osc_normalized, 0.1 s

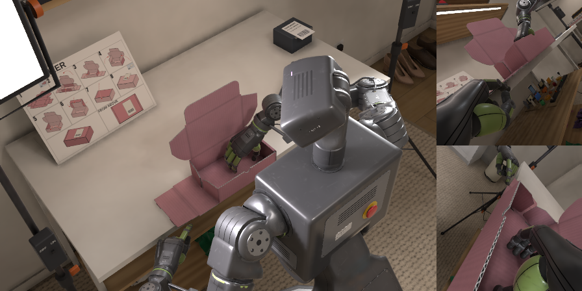R 423 -91 818, 16 0 -99, 10 99 1, 61, tips 14 10 124, 20 88 125, 4 83 125, -13 85 122, -27 87 109. L 344 223 746, 42 -53 -74, -46 58 -67, 0, tips 32 -78 94, 29 -110 121, 6 -40 64, -9 -38 58, -22 -37 54. Base. Camera -431 566 2017, 58 -38 -72, -62 -78 -9

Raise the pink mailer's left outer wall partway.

[0.000, 0.000, 0.000, 0.000, 0.000, 0.000, 0.04, 0.001, -0.006, -0.001, 0.000, 0.000, 0.000, 0.000, 0.000, 0.000, 0.000, 0.000, 0.000, 0.000, 0.000, 0.000, 0.026, -0.011, 0.085, 0.000, -0.013, -0.045, 1.00, 0.000, 0.000, 0.000, 0.000, 0.000, 0.000, 0.000, 0.000, 0.000, 0.000, 0.000, 0.000, 0.000, 0.000, 0.000, 0.000, 0.000, 0.000]
